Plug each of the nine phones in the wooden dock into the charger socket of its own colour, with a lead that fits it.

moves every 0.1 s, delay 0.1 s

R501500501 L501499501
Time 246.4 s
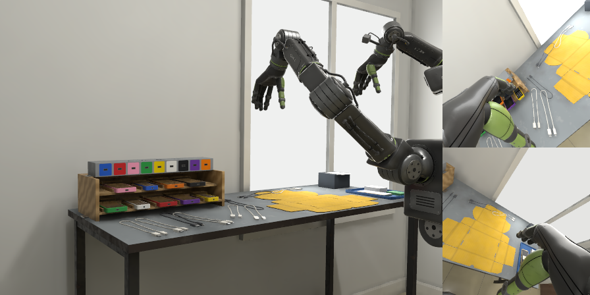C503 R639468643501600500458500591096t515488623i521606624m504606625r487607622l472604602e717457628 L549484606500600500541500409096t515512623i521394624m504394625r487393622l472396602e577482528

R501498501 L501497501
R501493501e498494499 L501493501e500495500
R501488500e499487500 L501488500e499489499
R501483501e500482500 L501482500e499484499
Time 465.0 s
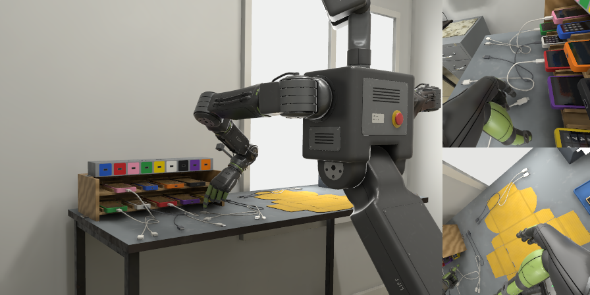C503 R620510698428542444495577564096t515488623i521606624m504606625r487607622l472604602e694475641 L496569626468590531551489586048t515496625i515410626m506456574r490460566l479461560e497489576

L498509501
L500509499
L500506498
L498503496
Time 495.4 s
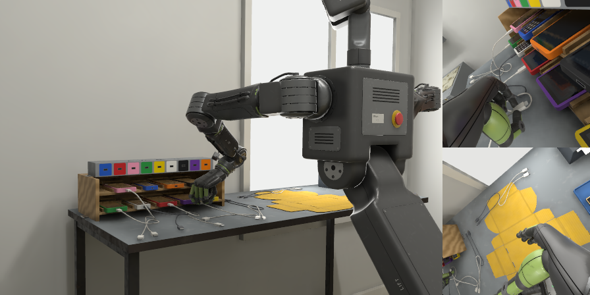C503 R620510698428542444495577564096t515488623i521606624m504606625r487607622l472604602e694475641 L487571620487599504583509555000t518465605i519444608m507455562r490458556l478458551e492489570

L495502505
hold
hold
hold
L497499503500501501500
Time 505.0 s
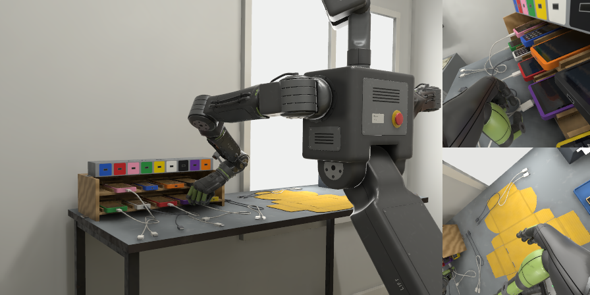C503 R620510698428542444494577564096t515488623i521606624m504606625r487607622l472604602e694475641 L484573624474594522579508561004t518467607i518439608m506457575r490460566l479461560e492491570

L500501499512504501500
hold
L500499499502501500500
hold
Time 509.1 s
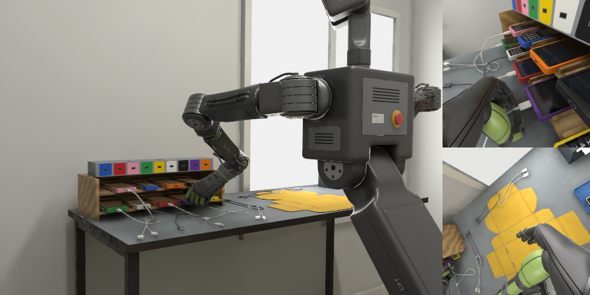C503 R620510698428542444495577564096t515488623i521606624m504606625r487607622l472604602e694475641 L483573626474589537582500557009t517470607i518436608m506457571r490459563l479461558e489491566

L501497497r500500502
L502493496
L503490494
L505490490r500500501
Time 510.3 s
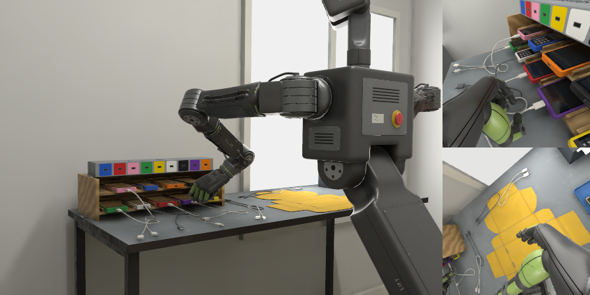C503 R620510698428542444495577564096t515488623i521606624m504606625r487607622l472604602e694475641 L488567619474589537582500557007t517469607i518436608m506457574r490459566l478461559e486487563

L516487487500483500500t498518504i497483503
L517486494500475500500t497520512i497476516e515498521
L519490497500470500500t498520516i498483516e521490528
L521494499500469500500t500512512i500492510e526486532
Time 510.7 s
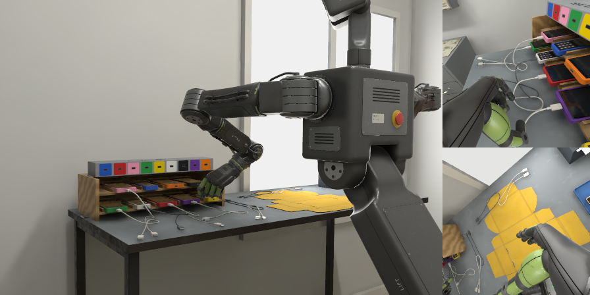C503 R620510698428542444494577564096t515488623i521606624m504606625r487607622l472604602e694474641 L495562613466589530566500575031t516484612i515420615m506457574r490459566l478461559e489487567

L522499499500469500500t502505506i501497503e526493528
L523501498500470500500t500502502
L523503497500470500500t500501500
L522503498501470500500t499501500
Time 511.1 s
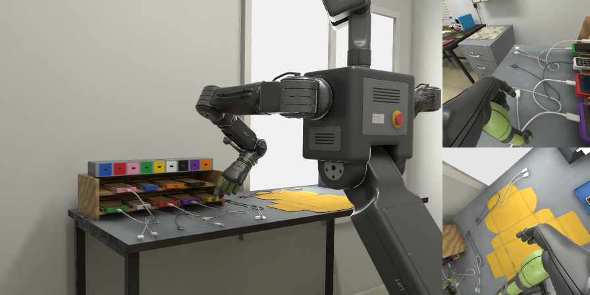C503 R620510698428542444495577564096t515488623i521606624m504606625r487607622l472604602e694475641 L505561612456589511524500597048t516496625i515410625m506457574r490459566l478461559e499485578

L522504499501470499500
L522504498501470499500e513507510
L522503498500470500500e512504508
L522502499501470500500
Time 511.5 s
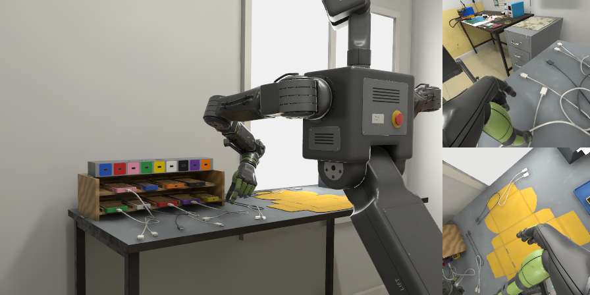C503 R620510698428542444495577564096t515488623i521606624m504606625r487607622l472604602e694474641 L516563611456589487472500596049t515497625i515409625m506457574r490459566l478461559e506491583

L521503498501470500500
L520503497500470500500
L520504497500470500500
L521504497501469500500
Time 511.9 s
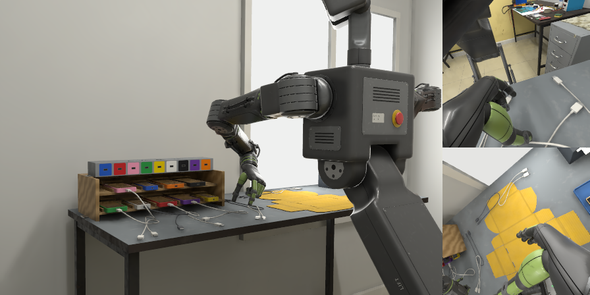C503 R620510698428542444495577564096t515488623i521606624m504606625r487607622l472604602e694474641 L525564610465589471436500577049t515497625i515409625m506457574r490459566l478461559e506494582

L520503497501469500500
L520503497501470500500
L518506497501472500500
L515508497501474499500
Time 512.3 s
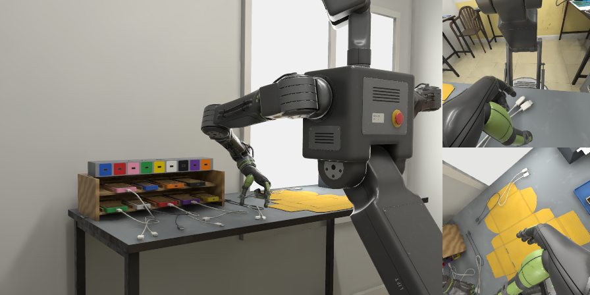C503 R620510698428542444494577564096t515488623i521606624m504606625r487607622l472604602e694474641 L535566609481589458408499540049t515497625i515409625m506457574r490459566l478461559e501498577

L511508497500478499500
L507507497500483500500
L505506498501488500500
L504504498501491500500
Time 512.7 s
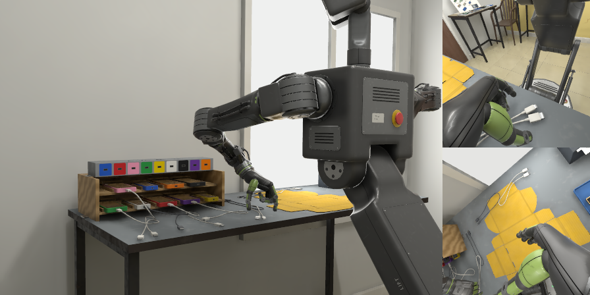C503 R620510698428542444494577564096t515488623i521606624m504606625r487607622l472604602e694474641 L541570609497589454400500507049t515497625i515409625m506457574r490459566l478461559e495501571

L502502499500495500500
L500500499
hold
hold
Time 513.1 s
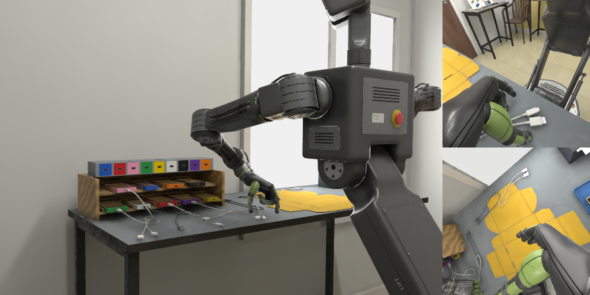C503 R620510698428542444494577564096t515488623i521606624m504606625r487607622l472604602e694474641 L542571609501589454400500498049t515497625i515409625m506457574r490459566l478461559e494502569

L504497491501500498500
L509495483501499495500
L511495480500499494500
L511495479500499494500
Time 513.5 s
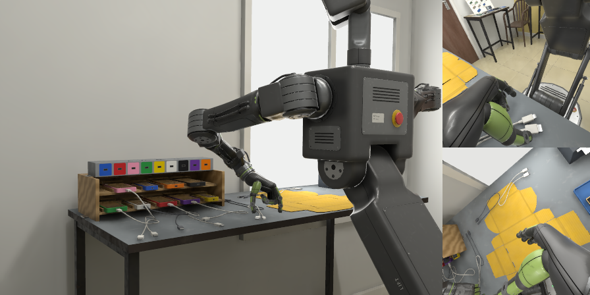C503 R620510698428542444495577564096t515488623i521606624m504606625r487607622l472604602e694474641 L545570603506589455400505498049t515497625i515409625m506457574r490459566l478461559e490502565

L511498481500499494500
L509503485500500495500
L505506491
L501508496
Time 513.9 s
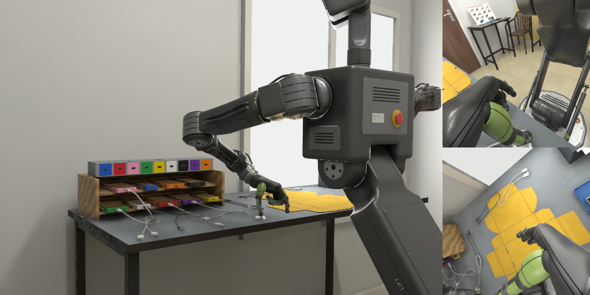C503 R620510698428542444494577564096t515488623i521606624m504606625r487607622l472604602e694474641 L549570597512589455401512497049t515497625i515409625m506457574r490459566l478461559e488504561

L500508498
L499506499
L497502499
L494502498
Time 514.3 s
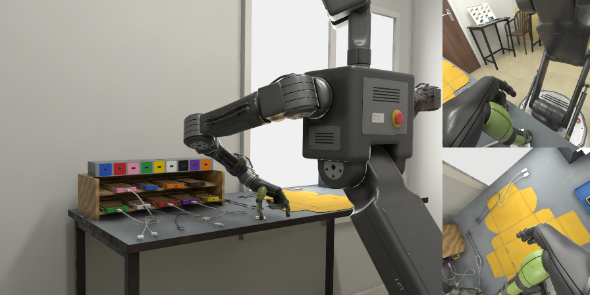C503 R620510698428542444494577564096t515488623i521606624m504606625r487607622l472604602e694474641 L549573597512588455401512497048t516496625i515409625m506457574r490459566l478461559e489506561

L490501498
L488501500t498503500
L489501503t498505499
L491501506t497505499
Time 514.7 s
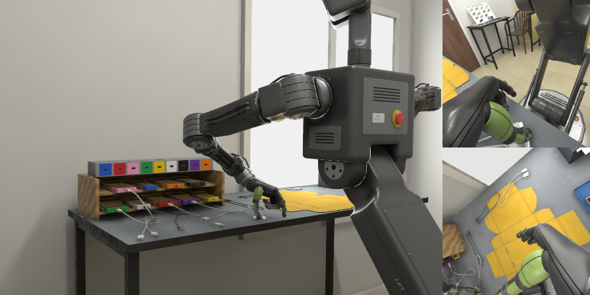C503 R620510698428542444495577564096t515488623i521606624m504606625r487607622l472604602e694474641 L545573598512588455401512497045t517493625i515409625m506457574r490459566l478461559e488505560

L493501509t496506499
L494500510t495506499
L495500509
L495499507t496501499i500504496
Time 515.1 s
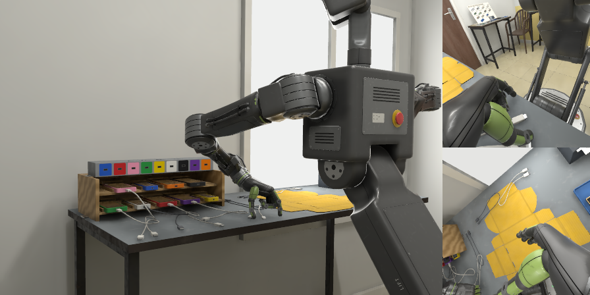C503 R620510698428542444494577564096t515488623i521606624m504606625r487607622l472604602e694474641 L543573602512588455401512497049t517497624i515409625m506457574r490459566l478461559e490506563

L497496504t499492493i501512483
L500492502t499487484i500511483
L501491501500500501500t501489485i501509488
L500494502500500504500t500490489i501509496
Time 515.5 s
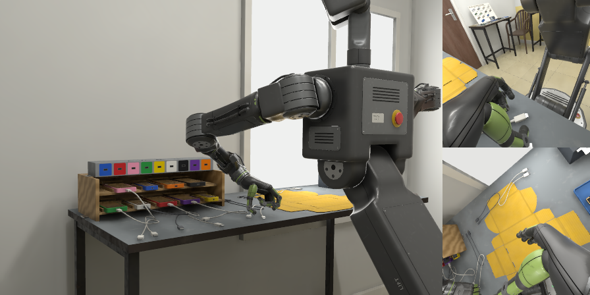C503 R620510698428542444495577564096t515488623i521606624m504606625r487607622l472604602e694474641 L542571604511588455401511497030t516485610i516423608m506457574r490459566l478461559e490504564

L499501504500500508500t501490496i501510499
L498506506500500509500t501493499i501505500
L498505504500500506500t500497499i500504500
L499501501
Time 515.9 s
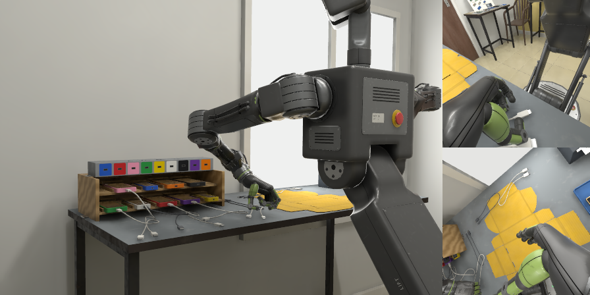C503 R620510698428542444494577564096t515488623i521606624m504606625r487607622l472604602e694474641 L542573606502589454400501497018t517477607i517431608m506457574r490459566l478461559e492503566

Li500502500
Lt500497500
Lt501497500
hold
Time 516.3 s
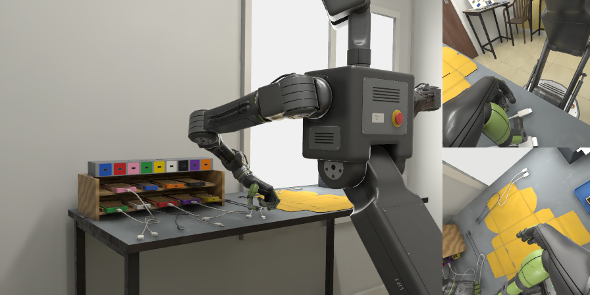C503 R620510698428542444495577564096t515488623i521606624m504606625r487607622l472604602e694474641 L541573606502589454400500497015t516475606i517433608m506457574r490459566l478461559e492502567

Li501504499m500500499r500500499
Lt500498500i500501500m500499500r500501500
Lt500497499i500504498m500500499r500500499l500500499
Lt500499500i500498500m500500501r500500501l501500500
hold
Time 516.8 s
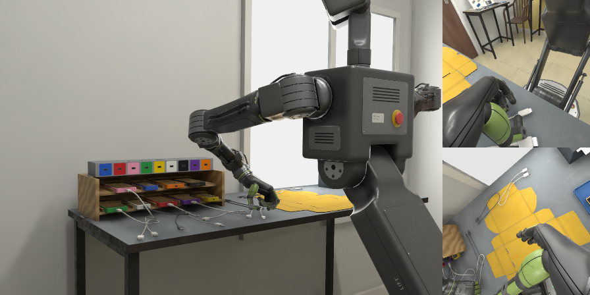C503 R620510698428542444495577564096t515488623i521606624m504606625r487607622l472604602e694474641 L541573606502589454400500497010t517471605i518436607m506457574r490460566l479461559e492502567

Lt500501501l500500501
L500499498501500500500
L500500497506500500500
L499501497511499501500
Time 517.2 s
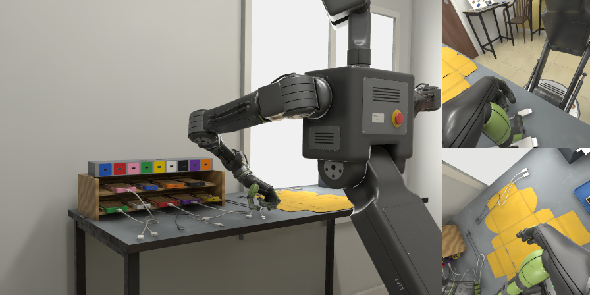C503 R620510698428542444494577564096t515488623i521606624m504606625r487607622l472604602e694474641 L541573606501591458400500497012t517472606i518434607m506457575r490460567l478461560e491502565

L499501496514499501500
L500501496515500500500
L500502496516500500500
L500503496516499500500
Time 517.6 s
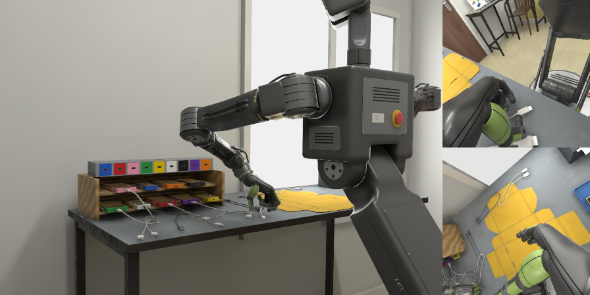C503 R620510698428542444494577564096t515488623i521606624m504606625r487607622l472604602e694474641 L541574606501597476400500496012t517472606i518434607m506457575r490460567l478461560e486501559

L500504496515499500500
L500505496512500500500
L500507497507500500500
L500509498
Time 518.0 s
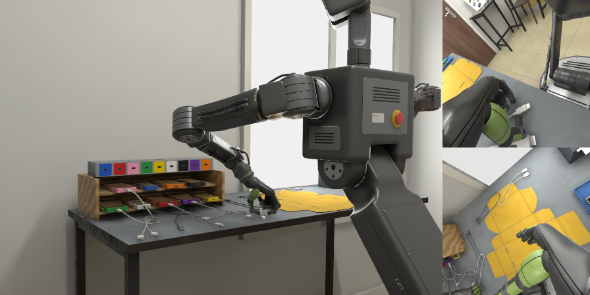C503 R620510698428542444494577564096t515488623i521606624m504606625r487607622l472604602e694474641 L541577605500600496400500495012t517472606i518434607m506457575r490460567l478461560e482501550

L500508499
L500506499
L499506498
hold
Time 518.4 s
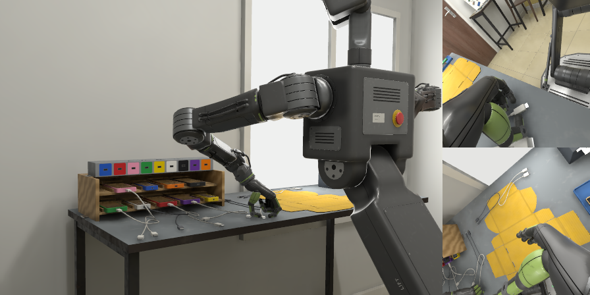C503 R620510698428542444494577564096t515488623i521606624m504606625r487607622l472604602e694474641 L542579605500600497400499495011t518471606i518434607m506457575r490460567l478461560e482502550

L498503499
L498503499i499501502
hold
L498502499t500498500i500502500m500500499r500500499l501500499
L497501499t501493498i501506498m500500497r500500497l501500497
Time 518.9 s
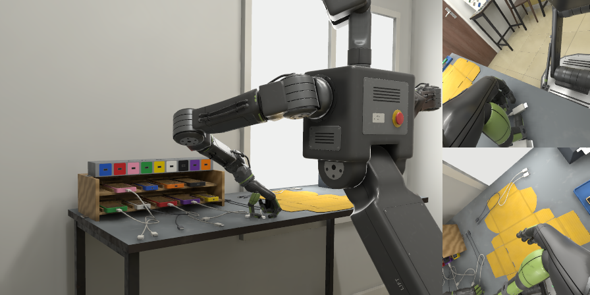C503 R620510698428542444494577564096t515488623i521606624m504606625r487607622l472604602e694474641 L542579605501600497400500495011t517472606i517434607m506457575r490460567l478461560e482503550

Lt501488496i502509496
L499500499m500500497r500500497l501500497
L500496499t501493498i501506499m500500497r500500497l501500497
L501492498t500494498m500500497r500500497
